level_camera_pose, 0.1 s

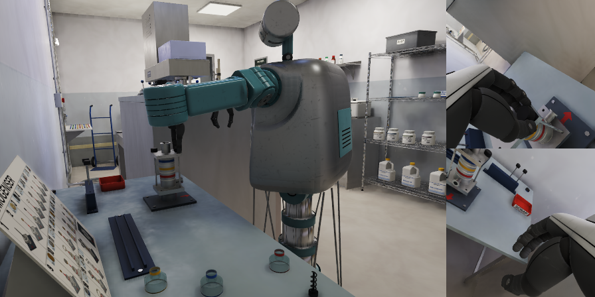R -3 135 1395, 0 100 0, -98 0 -18, 38, tips 14 20 124, 24 73 125, 7 73 125. L -170 185 1061, 0 100 -1, 30 -1 -96, 20, tips 14 -30 124, 24 -64 126, 7 -66 126. Base. Camera 393, -1 18 98, 100 3 0
R499534599500600500402500482038t500500500i500500500m500500500 L458546515500600499530499404020t500500500i500500500m500500500 B500500500

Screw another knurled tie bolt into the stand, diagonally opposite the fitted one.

L457546515500600499492499400003t503481493i498511496m499510496
